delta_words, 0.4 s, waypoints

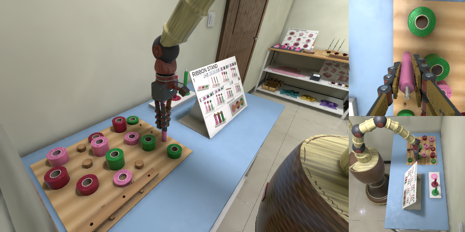R -19 388 525, 0 100 0, -58 0 -82, 19. Base. Camera 1262, 3 55 83, 100 -5 0

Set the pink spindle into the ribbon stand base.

R up 14 away 1 tipaway 0 close 10 B500500500
